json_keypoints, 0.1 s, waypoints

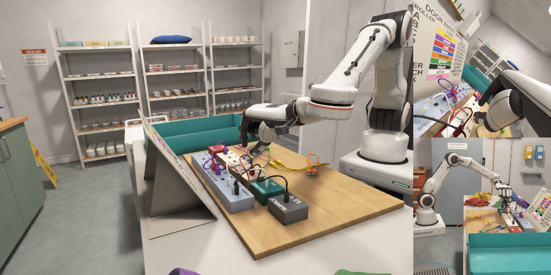R 647 -176 148, -9 -49 -87, 2 -87 49, 5, tips 21 47 177, 22 86 178, 9 61 105, -14 57 94, -30 56 84. Base. Camera 1134 312 388, -53 -80 -29, -82 57 -6
{"arm": {"points": [657.0, -117.2, 252.0, 646.3, -164.5, 141.5, 646.8, -186.6, 153.8], "thumb": [21.0, 47.2, 177.0], "index": [22.2, 86.0, 177.7], "middle": [8.9, 61.4, 105.2], "ring": [-13.9, 57.2, 94.0], "little": [-30.1, 55.5, 84.2]}, "base": [0.0, 0.0, 0.000]}

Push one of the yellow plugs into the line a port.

{"arm": {"points": [599.7, -123.6, 246.8, 604.0, -171.8, 136.3, 588.1, -188.9, 146.0], "thumb": [21.6, 46.9, 177.0], "index": [22.2, 86.2, 178.0], "middle": [8.7, 61.4, 105.6], "ring": [-14.0, 56.6, 93.7], "little": [-29.7, 55.4, 84.2]}, "base": [-0.2, -0.1, 0.000]}
